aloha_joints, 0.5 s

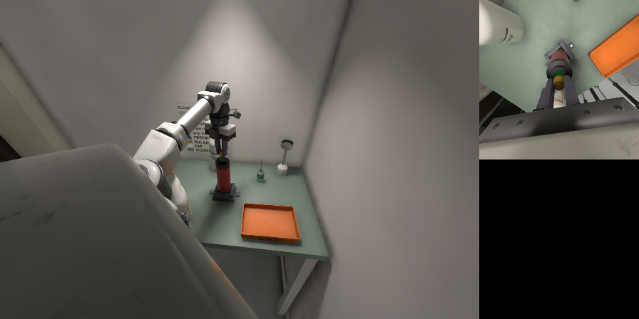R joints -95 107 81 70 77 105 9, 556 505 1136, -1 1 -100, 22 -98 -1, 19. Torso joints 670. Base. Head 46 35. Camera 231 63 1479, 57 59 -57, 72 -69 0
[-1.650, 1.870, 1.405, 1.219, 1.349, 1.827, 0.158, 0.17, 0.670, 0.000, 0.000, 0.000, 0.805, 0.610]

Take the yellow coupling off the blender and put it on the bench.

[-1.611, 1.902, 1.392, 1.179, 1.331, 1.859, 0.164, 0.09, 0.670, 0.000, 0.000, 0.000, 0.804, 0.611]
